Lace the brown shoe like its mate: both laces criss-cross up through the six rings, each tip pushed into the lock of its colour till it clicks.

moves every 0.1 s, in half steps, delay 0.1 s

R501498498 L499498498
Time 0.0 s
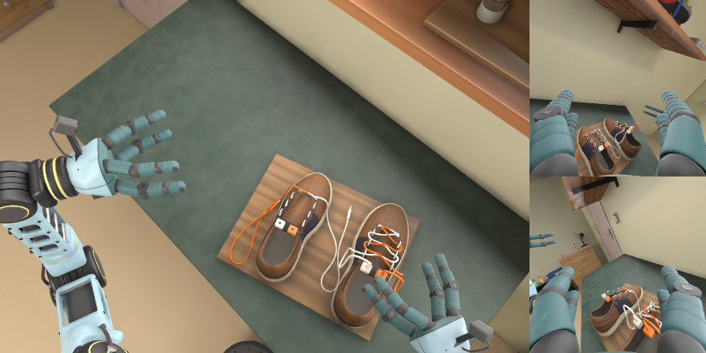C568 R546677277461507592586539534112t519434631i519566631m481566631r481434631e579709160 L454636317594510532534459415112t519566631i519434631m481434631r481566631e393705283

R501494498 L499494498
R499482498e500484500 L501482498e500484500
R499464498e500466500 L501464498e500466500
R499446498e501450502 L501446496e499448502
R499436496e503444505 L499436496e497438503
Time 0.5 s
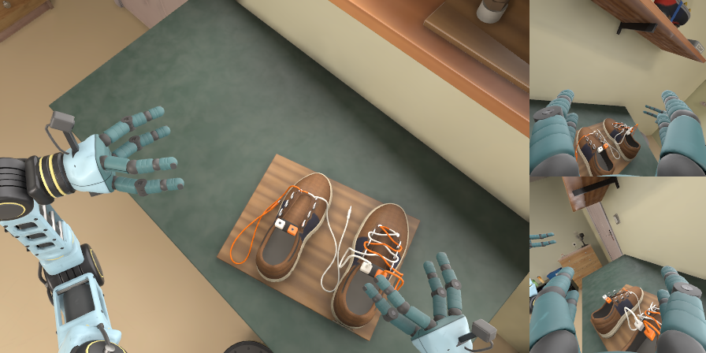C568 R546673277461507592586539534112t519434631i519566631m481566631r481434631e580707160 L454633317594510532534459415112t519566631i519434631m481434631r481566631e393702283

R501434496e503442505 L499434496e495436505
R501440498e501444502 L499440498e498440501
R501444498e500444500 L499442498e500444500
R499444498e500444500 L501444498e502446499
R499444498e500444500 L501444498e502446499
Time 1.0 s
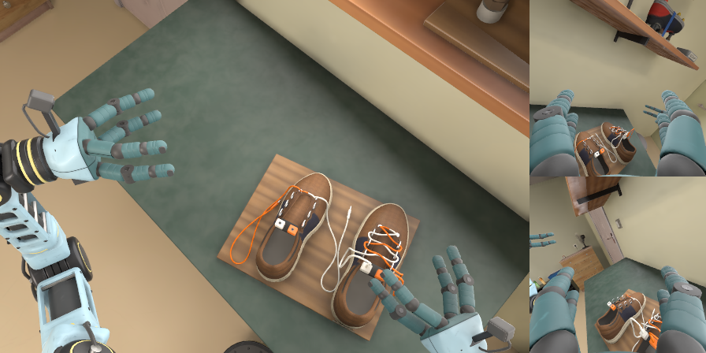C568 R546661277461507592586539534112t519434631i519566631m481566631r481434631e580696161 L454621317594510532534459415112t519566631i519434631m481434631r481566631e392690284

R499450498e497446497 L501450496e503452497
R501464498e495456495 L499464496e506464493
hold
hold
hold
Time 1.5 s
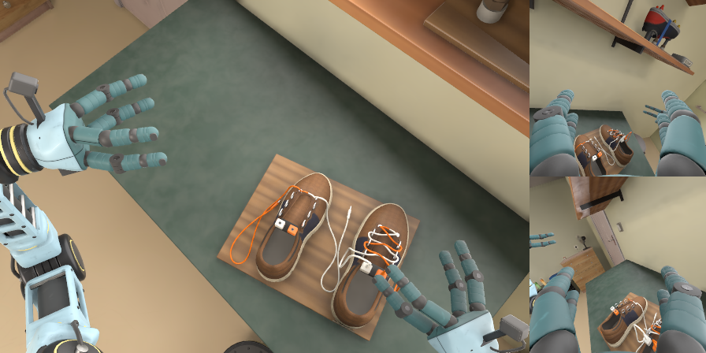C568 R546654277461507592586539534112t519434631i519566631m481566631r481434631e579686160 L454613317594510532534459415112t519566631i519434631m481434631r481566631e393682283

hold
hold
R502494501505502497500
R512486509513506489500
R525472523526512478500e509498515
R540452535541520463500e512494524
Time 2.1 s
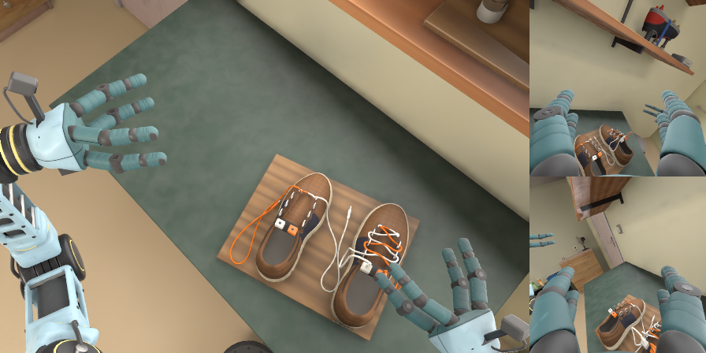C568 R547652278463505593588535533112t519434631i519566631m481566631r481434631e579686160 L454613317594510532534459415112t519566631i519434631m481434631r481566631e393681283

R550432544557526447500e517490531
R552410545573532428500e518490540
R543394540588536409500e520486549
R521382528601536392500e521482555
R488380513612536374500e523478560
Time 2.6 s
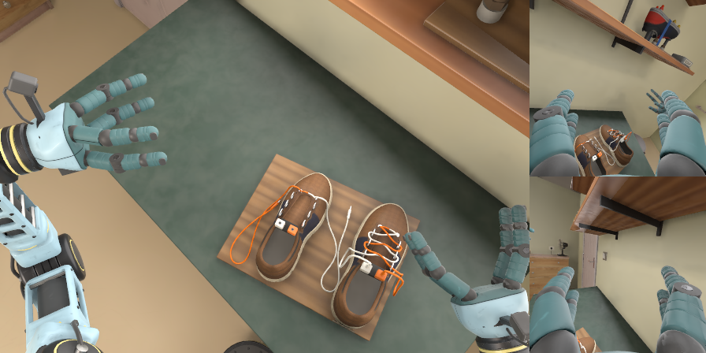C568 R557636287477476594596480519112t519434631i519566631m481566631r481434631e583684167 L454613317594510532534459415112t519566631i519434631m481434631r481566631e393681283

R450394495618532359500e524470564
R408428480624524344500e526464565
R371478470623514332500e526456565
R352544465619502323500e525448562
R358610465612488319500e525440560
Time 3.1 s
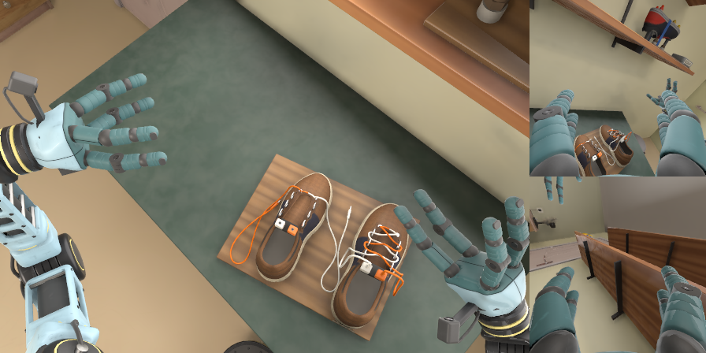C568 R542619286447445564532416456112t519434631i519566631m481566631r481434631e588678179 L454613317594510532534459415112t519566631i519434631m481434631r481566631e393681283

R390668469600474316500e524432556
R441710474583464319500e522432549
R501730480565456325500
R557726482545454336500
R602700481527454352500
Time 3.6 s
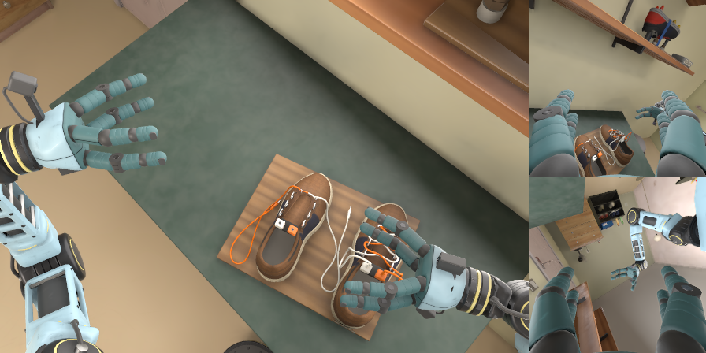C568 R525656280406515531466469411112t519434631i519566631m481566631r481434631e592667189 L454613317594510532534459415112t519566631i519434631m481434631r481566631e393681283

R627664480513458371500
R632622479502466391500
R619586480496474414500
R591552483494482438500
R557528486496488462500
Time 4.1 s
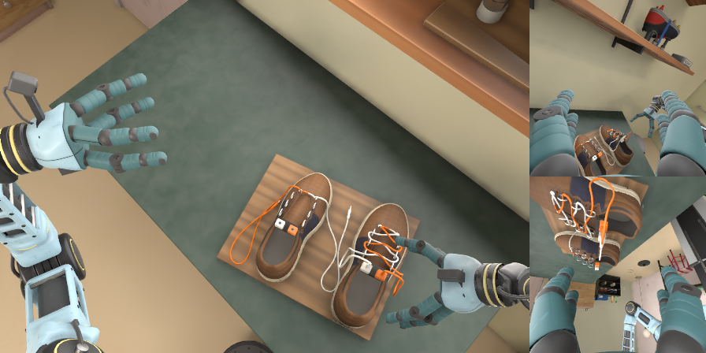C568 R549686276438578513479499402112t519434631i519566631m481566631r481434631e594657194 L454613317594510532534459415112t519566631i519434631m481434631r481566631e393681283

hold
hold
hold
hold
hold
hold
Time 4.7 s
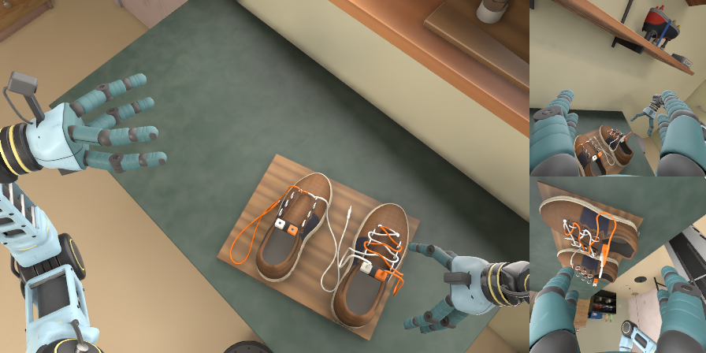C568 R555689275448585509483500402112t519434631i519566631m481566631r481434631e594655195 L454613317594510532534459415112t519566631i519434631m481434631r481566631e393681283

hold
R499498496
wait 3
B502502500
B508510501
B517522503
B526533505
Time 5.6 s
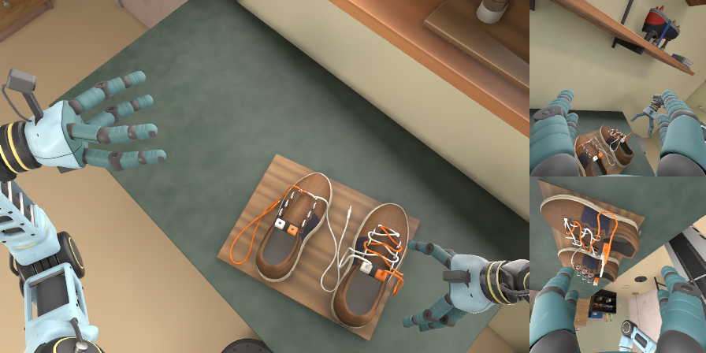C568 R554689276448585510483501402112t519434631i519566631m481566631r481434631e594655197 L453612318594510533534459415112t519566631i519434631m481434631r481566631e392681285

B533540506
B536544507
L499500502 B536545507
B533541506
B527533504
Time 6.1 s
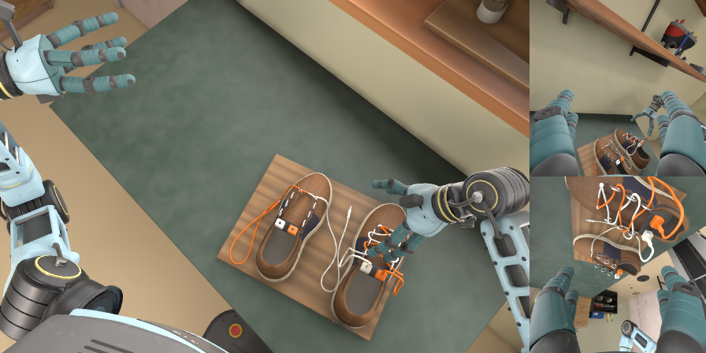C568 R540689308448585508485500401112t519434631i519566631m481566631r481434631e583655225 L439613348593510535536459416112t519566631i519434631m481434631r481566631e380681308

B519523503
B509511502
hold
hold
hold
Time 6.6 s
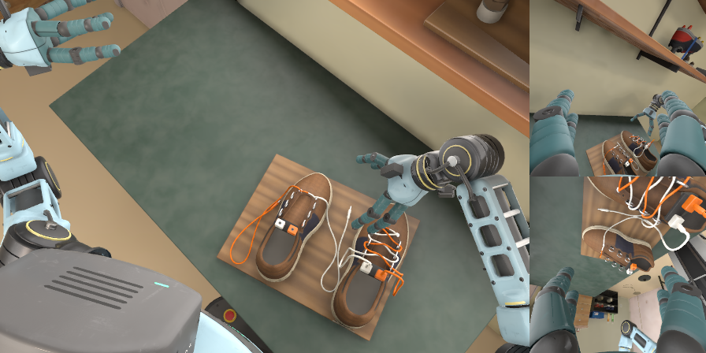C568 R536689317448585507486500401112t519434631i519566631m481566631r481434631e579655238 L434613356593510535536459416112t519566631i519434631m481434631r481566631e374681320

hold
hold
hold
hold
hold
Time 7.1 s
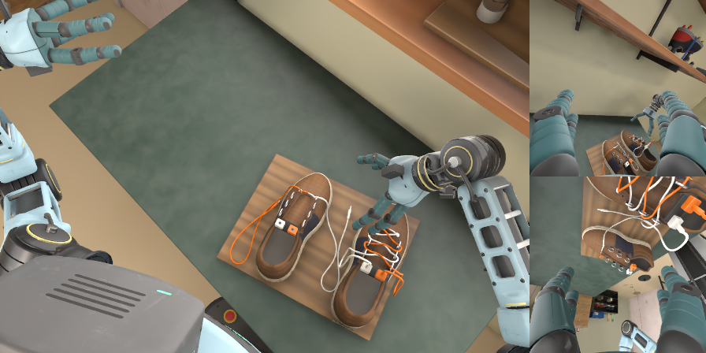C568 R536689317448585507486500401112t519434631i519566631m481566631r481434631e578655239 L434613357593510535536459417112t519566631i519434631m481434631r481566631e374681320

hold
hold
hold
hold
hold
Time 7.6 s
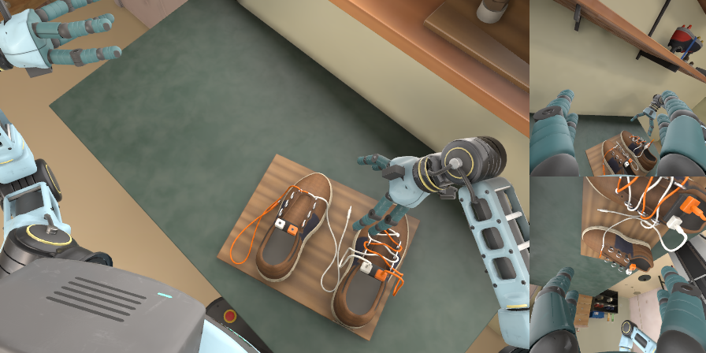C568 R536689317448585507486500401112t519434631i519566631m481566631r481434631e578655238 L434613356593510535536459416112t519566631i519434631m481434631r481566631e374681320

R499500498t500508500i500492500m500492500r500508500 L503496503507496498500t500492500i500508500m500508500r500492500
R498502499t500512500i500488500m500488500r500512500 L509494513514494495500t500488500i500512500m500512500r500488500
R497506503501502498500t500511500i500489500m500489500r500511500 L513494522520490495500t500489500i500512500m500512500r500488500
R496508507499502496500t500511499i500489499m500489499r500511499 L515494531524488494500t500489500i500511500m500511500r500489500
R494512509500504494500t500511500i500489500m500489500r500511500 L516494533530484496500t500489500i500511500m500511500r500489500
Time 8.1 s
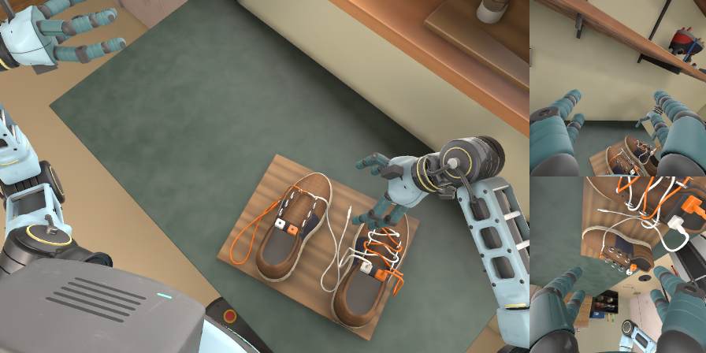C568 R536689318448585508485500401092t519446631i519555631m481555632r481445632e578655239 L435612359592506539538464415092t519554631i519446631m481446631r481554631e375683320

R493514511500504494500t500511500i500489500m500489500r500511500 L517494538534482497500t500489500i500511500m500511500r500489500
R491516512500504494500t500512500i500488500m500488500r500512500 L518496540538478498500t500489500i500511500m500511500r500489500
R491516512500504494500t500512500i500489500m500489500r500511500 L520498542542476499500t500489500i500511500m500511500r500489500
R492516514500504494500t500512500i500489500m500489500r500511500 L522500543545474502500t500489500i500511500m500511500r500489500
R492516514500506494500t500512500i500488500m500488500r500512500 L521500545551470503500t500488500i500511500m500511500r500489500
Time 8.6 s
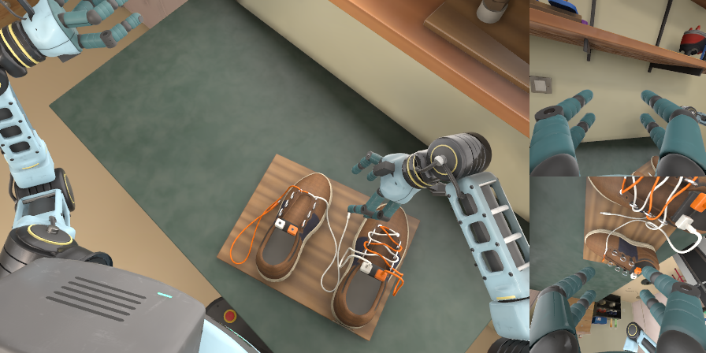C568 R534693320452587508483500401058t519464631i519538631m481538631r481462631e577656241 L439611368586492551549484414059t519537631i519461631m481461631r481539631e379687318

R492516514498506493500t500512500i500488500m500488500r500512500 L521502545554468508500t500488500i500512500m500512500r500488500
R491516512498506493500t500512500i500488500m500488500r500512500 L522504543557466511500t500487500i500512500m500512500r500488500
R491514512500504494500t500506500i500488500m500488500r500512500 L522506541560464516500t500489500i500513500m500513500r500487500
R491514512500504494500t500505500i500494500m500494500r500506500 L525508540563462519500t500494499i500511499m500511499r500489499
R492516514500504494500t500502499i500498499m500498499r500502499 L526512536565460521500t500496499i500506499m500506499r500494499
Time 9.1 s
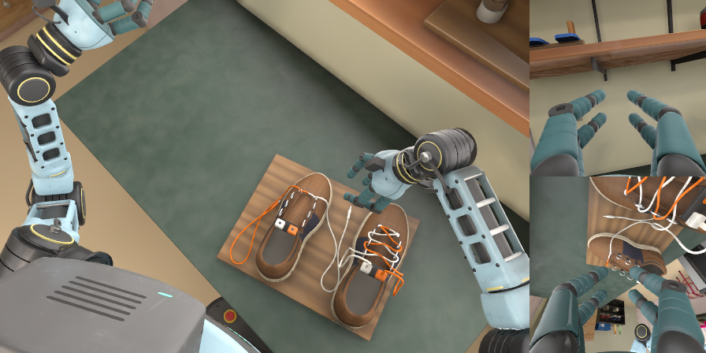C568 R533696324456589509479499402025t519480631i519522632m481522632r481478632e576656245 L444612377574475563567519428024t519519631i519478632m481478632r481522632e384693315

R492516514500504494500t500507498i500492497m500492497r500508497 L529514532568460526500t500496499i500504499m500504499r500496499
R492516514500504494500t500501500i500497500m500497500r500503500 L531516525570460531500t500492497i500511496m500511496r500489496
R491516512500504492500t500499501 L532520519574460534500t500498500i500505499m500505499r500495499
R491516512500504492500 L536522514575460536500t500494498i500512496m500512496r500488496
R490516514500504492500 L537526508577462539500t500504502i500496502m500496502r500504502
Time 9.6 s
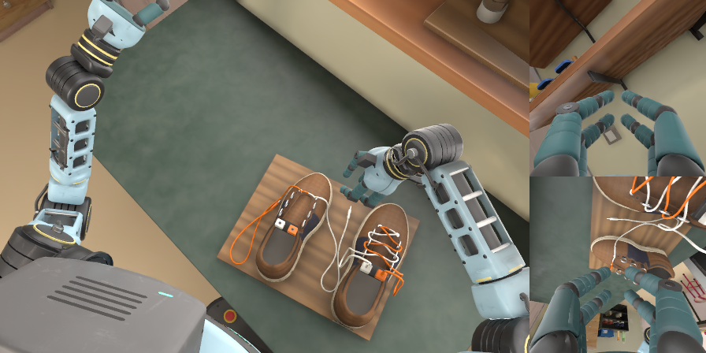C568 R531699327461591509477500403018t519483631i519517631m481517631r481483631e574657248 L449614384563457565574559468008t519512630i519488629m481488629r481512629e385697310

R490516514500506494500 L541530502579464539500
R492516514500506494500 L545534495580466542500
R491516512498506493500 L548538490582470542500
R493516513498504493500 L550540482582474542500
R491516512500504494500 L552546476582478542500
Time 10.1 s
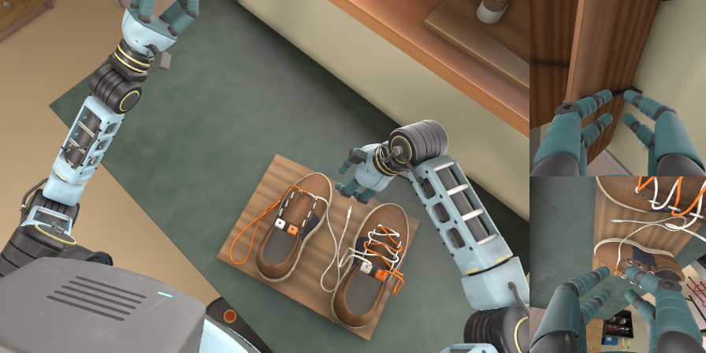C568 R530703330465593510473500404019t519482631i519518631m481518631r481482631e573657251 L458620384562441552556580524015t519516631i519485631m481485631r481515631e379694309

R491516512500504494500 L551550472580482540500
R493522511500504494500 L550556468580486540500
R494528507500504494500 L548558465579490537500
R496542499 L547562463578494535500
R500554492 L543564462574498534500
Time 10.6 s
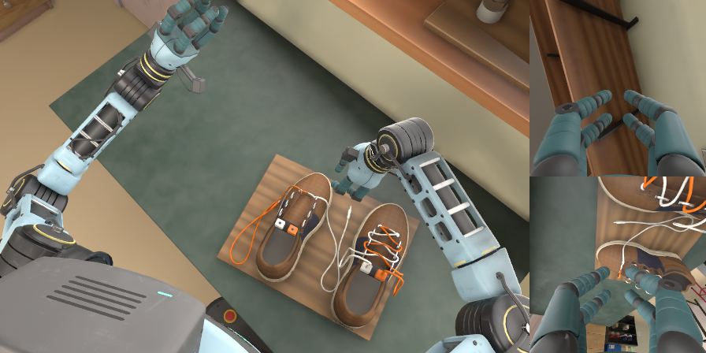C568 R528708333470595510471500404019t519482631i519518631m481518631r481482631e571658255 L469631378574437525530563571015t519516631i519484631m481484631r481516631e374688314

R503568482501502498500 L539566461570502531500
R506578477 L535566460565506528500
R504582476 L530564458562508525500
R501578480 L525562461556510523500
R498564485 L520560462551512520500
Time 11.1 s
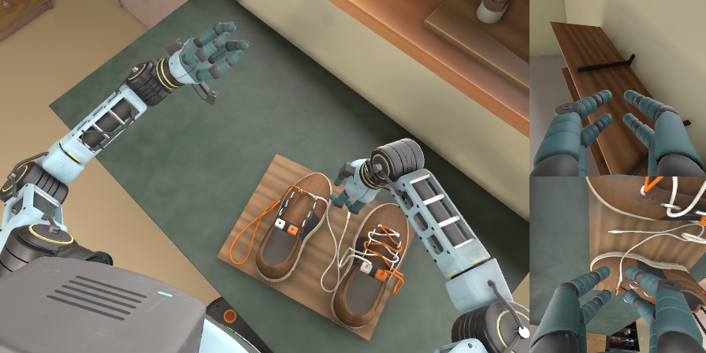C568 R529722330471595510470501405019t519482631i519518631m481518631r481482631e570663252 L476645370585447495523529593015t519516631i519484631m481484631r481516631e375684319

R496552491 L515558465547514517500
R495536495 L511552468540514515500
R495522497 L507544473534512513500
R497512497 L505528481523508508500
L503514488
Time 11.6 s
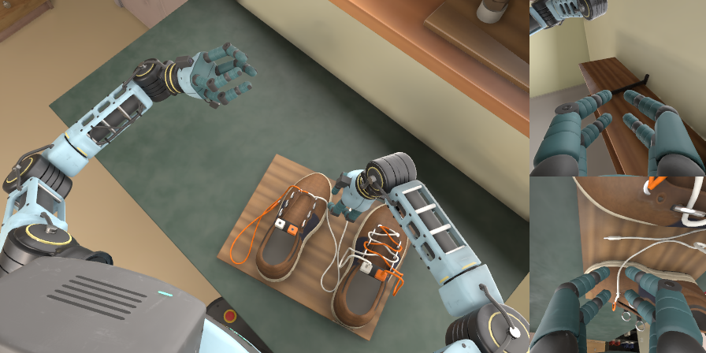C568 R528731329471595510470501405019t519482631i519518631m481518631r481482631e569667251 L479656364588460475529503596015t519516631i519484631m481484631r481516631e377682322

hold
L501500496502502501500
hold
hold
hold
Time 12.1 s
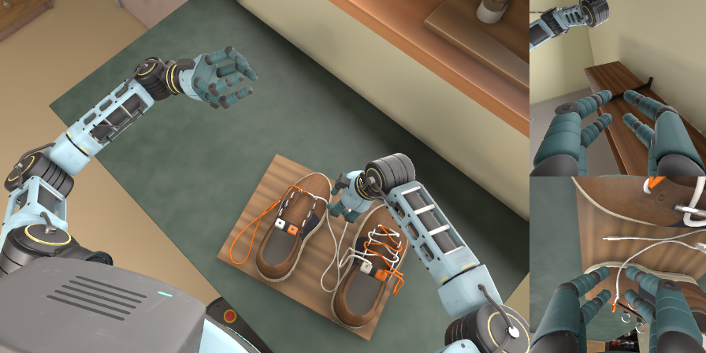C568 R528731329471595510470501405019t519482631i519518631m481518631r481482631e569668251 L479657363588462471531500595015t519516631i519484631m481484631r481516631e378682322

hold
hold
L499498496
L500496494
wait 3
R498504499500498500500
R496510501500496500500
R494518500500494500500
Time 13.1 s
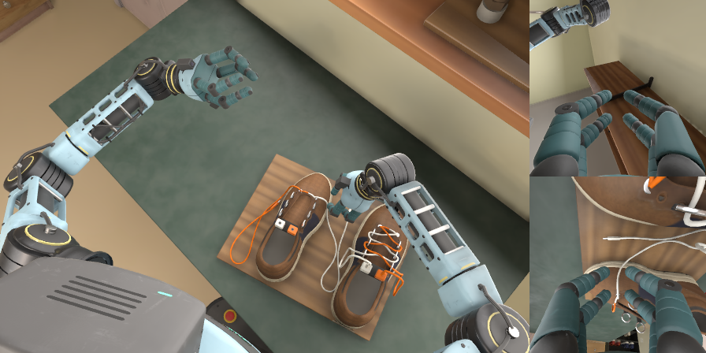C568 R528731329471595510470501405019t519482631i519518631m481518631r481482631e569668251 L479657362588462471531500595015t519516631i519484631m481484631r481516631e378682322

R492524500
R489528501
R489530501500498500500
R490526499
R494522498
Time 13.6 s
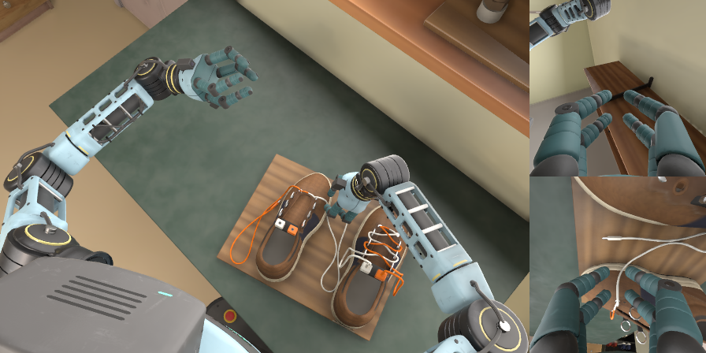C568 R526736329470595509473500404019t519482631i519518631m481518631r481482631e567670253 L479657362588462471531500595015t519516631i519484631m481484631r481516631e378682322

hold
hold
hold
Rt500506500i500494500m500494500r500506500
hold
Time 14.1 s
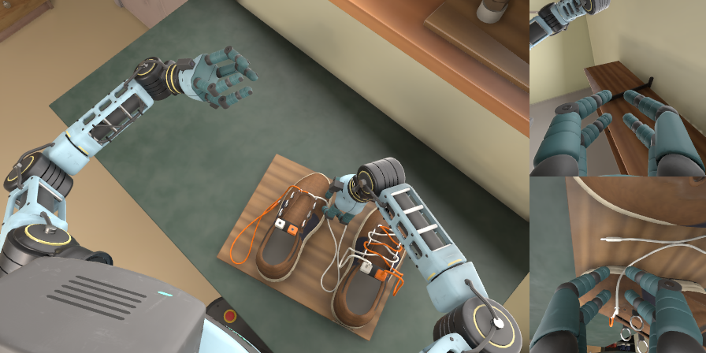C568 R526739329470595508473500404019t519482631i519518631m481518631r481482631e566671253 L479657362588462471531500595015t519516631i519484631m481484631r481516631e378682322

Rt500506500i500494500m500494500r500506500
Rt500506500i500494500m500494500r500506500
Rt500506500i500494500m500494500r500506500
Rt500506500i500494500m500494500r500506500
Rt500506500i500494500m500494500r500506500
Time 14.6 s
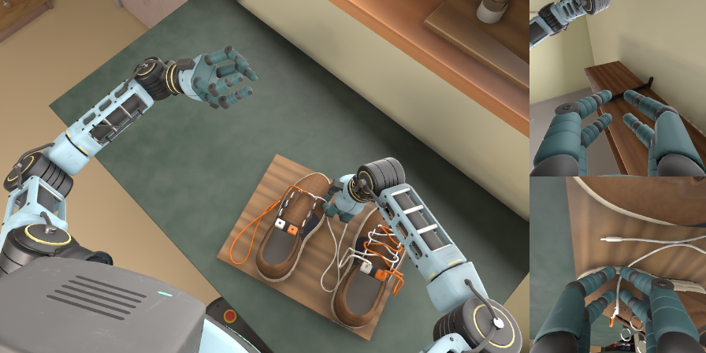C568 R526739329470595509473500404002t519491631i519509631m481509631r481491631e566671253 L479657362588462471531500595015t519516631i519484631m481484631r481516631e378682322

Rt500506499i500494499m500493499r500507499
Rt500506499i500493499m500492499r500508499
Rt500505498i500493497m500491497r500508497
Rt500506498i500491497m500490496r500510496
Rt500506497i500491496
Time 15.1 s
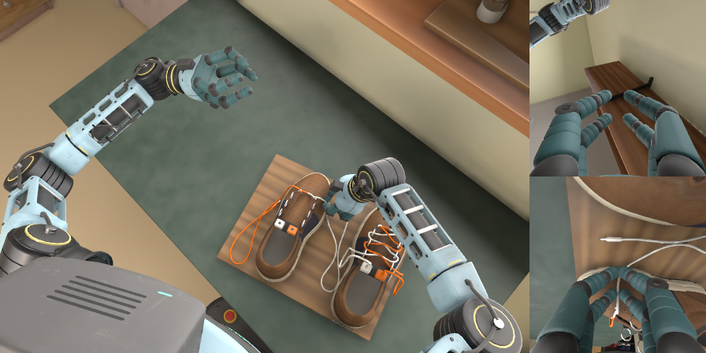C568 R526739329470595509473500404000t519495632i519507633m481508634r481492634e566671253 L479657362588462471531500595015t519516631i519484631m481484631r481516631e378682322

hold
hold
hold
hold
hold
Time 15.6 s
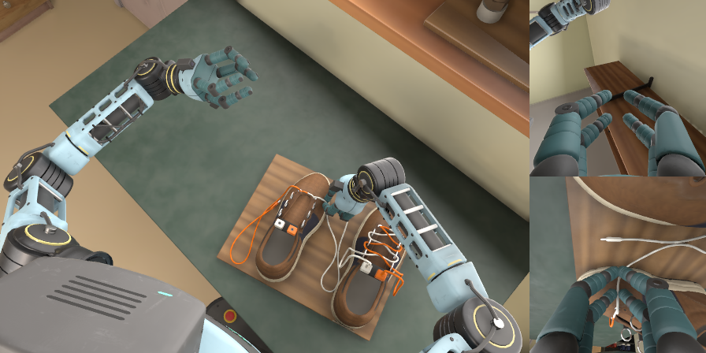C568 R526739329470595509473500404000t519495632i519507633m481508634r481492633e566671253 L479657362588462471531500595015t519516631i519484631m481484631r481516631e378682322

Re503478511
R499498498e509452519
Re509436529
Re506426533
R501500498e502420533
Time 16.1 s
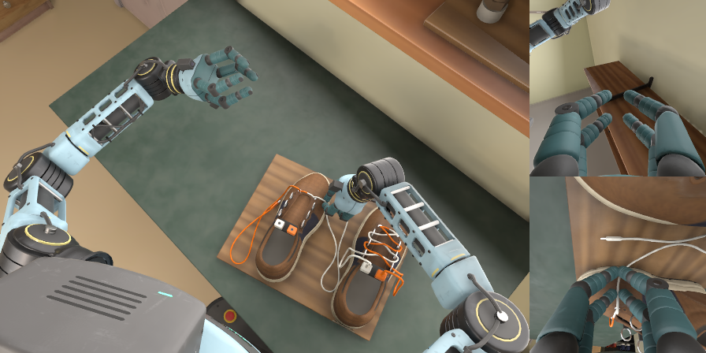C568 R525739329470595509473500404000t519495632i519507633m481508634r481492633e568665256 L479657362588462471531500595015t519516631i519484631m481484631r481516631e378682322

Re495420536
Re488424536
Re483430535
hold
hold
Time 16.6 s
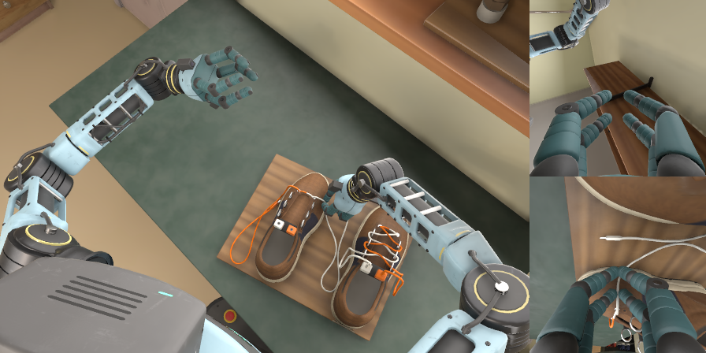C568 R525739329470595509473500404000t519495632i519507633m481508634r481492633e567650262 L479657362588462471531500595015t519516631i519484631m481484631r481516631e378682322

R503498497
hold
hold
hold
hold
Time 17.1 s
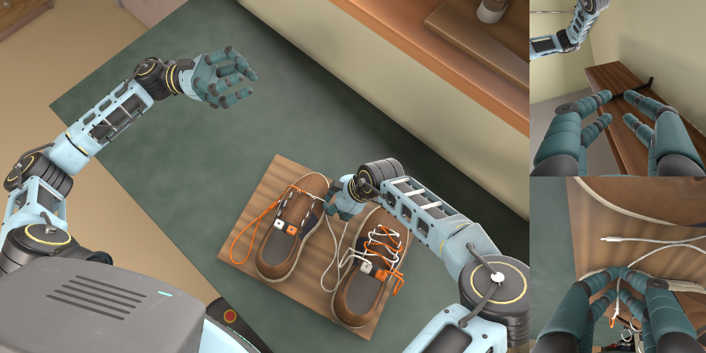C568 R526739329470595509473500404000t519495632i519507633m481508634r481492633e566647264 L479657362588462471531500595015t519516631i519484631m481484631r481516631e378682322

hold
hold
R501494498
R501486498
R502476499504498501500
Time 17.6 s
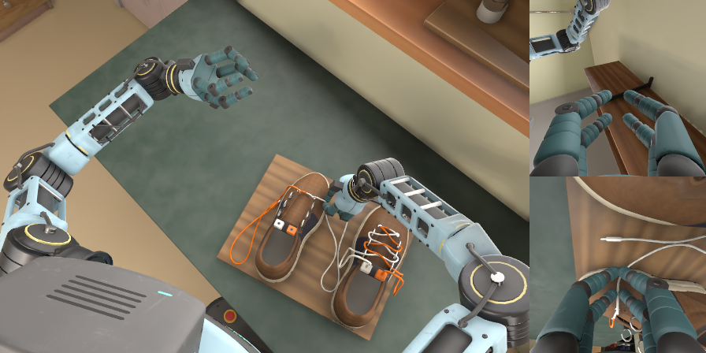C568 R526739329470595509473500404000t519495632i519507633m481508634r481492633e566647264 L479657362588462471531500595015t519516631i519484631m481484631r481516631e378682322

R502468499507494504500
R499468502517486507500
R497472505524476511500
R494478507534468513500
R491480510542464515500
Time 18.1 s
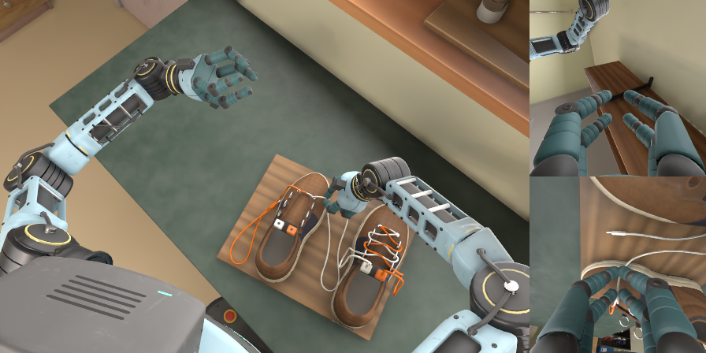C568 R525734330467594513479507402000t519495632i519507633m481508634r481492633e569645260 L479657362588462471531500595015t519516631i519484631m481484631r481516631e378682322

R491484510545460516500
R491486512547458517500
R491490512551454520500
R491494512553452520500
R491498510556450521500
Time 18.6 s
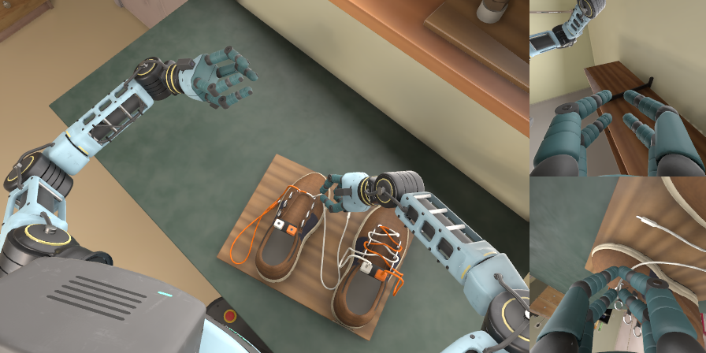C568 R523731333452583529504535406000t519495632i519507633m481508634r481492633e573652252 L479657362588462471531500595015t519516631i519484631m481484631r481516631e378682322

R491498512558450522500
R491498512560450522500
R489498511560448522500
R489498511560448522500
R487498511560448522500
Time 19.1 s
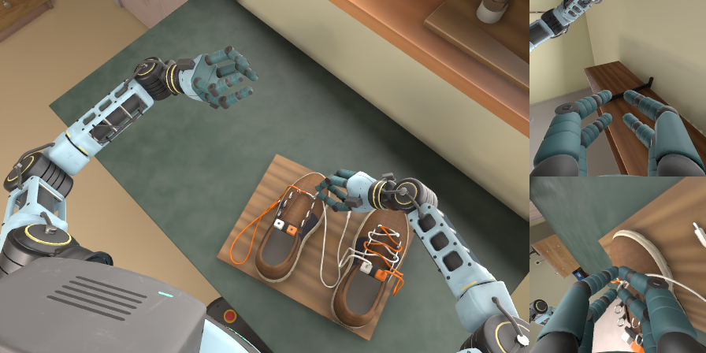C568 R521730336429561535526569432000t519495632i519507633m481508634r481492633e572667247 L479657362588462471531500595015t519516631i519484631m481484631r481516631e378682322

R485496510558450522500
R485496509555452521500
R488496507545460518500
R489496503534470513500
R492496500521484508500
